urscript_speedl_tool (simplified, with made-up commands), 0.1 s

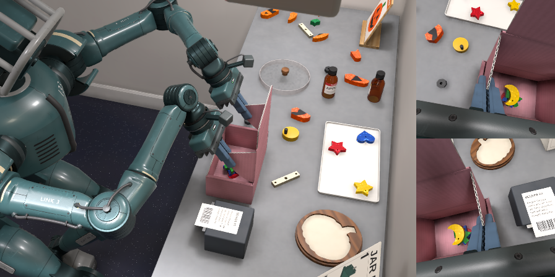R 60 993 912, 56 81 -17, -28 0 -96, 2. L 108 993 1081, 56 82 -14, -25 0 -97, 2. Base. Camera 1127, 0 71 71, 100 -1 0

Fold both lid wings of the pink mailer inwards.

right: speedl(in_tool([-0.017, 0.002, 0.003, 0.02, 0.22, 0.01]), a=5)
right: rq_move(254)
left: speedl(in_tool([-0.013, -0.005, 0.002, 0.01, 0.22, 0.01]), a=5)
left: rq_move(255)
set_base([0.000, 0.000, 0.00])
